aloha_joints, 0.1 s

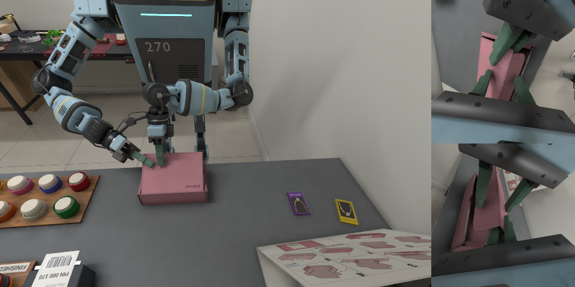R joints 51 42 -61 100 89 -15 -106, 511 -70 874, 49 82 -31, 52 2 86, 7. L joints 64 3 -64 93 21 -99 -25, 490 -33 878, 42 -1 -91, -91 1 -42, 49. Torso joints 471. Base. Camera 941 86 1374, -71 9 -69, 10 99 3
[1.124, 0.058, -1.119, 1.628, 0.373, -1.733, -0.432, 0.45, 0.887, 0.731, -1.067, 1.738, 1.549, -0.254, -1.858, 0.06, 0.471, 0.000, 0.000, 0.000]

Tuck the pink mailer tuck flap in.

[1.126, 0.058, -1.120, 1.609, 0.367, -1.711, -0.438, 0.44, 0.865, 0.726, -1.053, 1.737, 1.601, -0.252, -1.934, 0.00, 0.471, 0.000, 0.000, 0.000]
